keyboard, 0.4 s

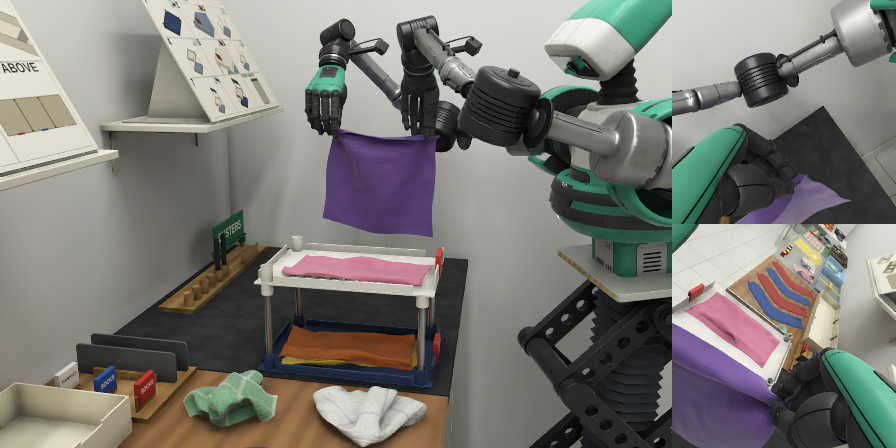R -5 162 1424, 0 100 1, -23 1 -97, 0, tips 20 49 119, 21 62 126, 5 42 123, -12 47 122, -28 49 109. L 186 163 1379, 1 100 0, -19 0 -98, 0, tips 14 -51 123, 21 -63 125, 4 -61 125, -13 -58 121, -28 -60 109. Base. Camera 556, 0 25 97, 100 0 0

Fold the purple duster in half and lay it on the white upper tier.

R> a8 r22 s30 L> a8 r23 s30
